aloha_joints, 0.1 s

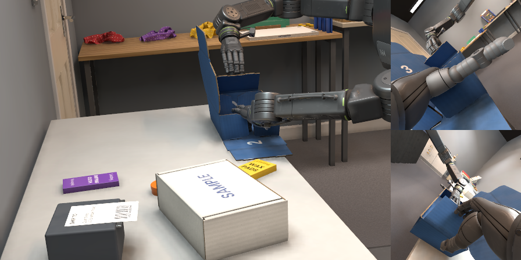R joints 97 48 -100 87 139 -56 -64, 538 -126 925, 1 23 -97, 5 97 23, 65, tips 13 0 104, 18 77 106, 3 80 105, -11 79 102, -23 79 90. L joints 61 42 -74 81 134 -50 -76, 534 73 808, 2 -48 -88, -8 88 -47, 43, tips 102 1 26, 18 -52 105, 3 -56 106, -15 -122 82, -34 -103 72. Torso joints 612. Base. Camera 829 1513 1270, -9 -95 -29, -99 11 -7
[1.071, 0.736, -1.292, 1.417, 2.330, -0.871, -1.333, 0.53, 0.102, 0.001, 0.026, 0.018, -0.052, 0.105, 0.003, -0.056, 0.106, -0.015, -0.122, 0.082, -0.034, -0.103, 0.072, 1.691, 0.833, -1.743, 1.510, 2.426, -0.980, -1.123, 0.81, 0.013, 0.000, 0.104, 0.018, 0.077, 0.106, 0.003, 0.080, 0.105, -0.011, 0.079, 0.102, -0.023, 0.079, 0.090, 0.612, 0.000, 0.000, 0.000]

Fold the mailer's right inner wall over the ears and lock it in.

[1.039, 0.726, -1.283, 1.399, 2.344, -0.863, -1.366, 0.48, 0.103, -0.001, 0.027, 0.018, -0.052, 0.105, 0.003, -0.053, 0.107, -0.015, -0.121, 0.082, -0.034, -0.103, 0.072, 1.706, 0.760, -1.806, 1.499, 2.395, -0.943, -1.098, 0.81, 0.013, 0.000, 0.104, 0.018, 0.079, 0.105, 0.003, 0.078, 0.105, -0.011, 0.079, 0.102, -0.023, 0.080, 0.090, 0.612, 0.000, 0.000, 0.000]
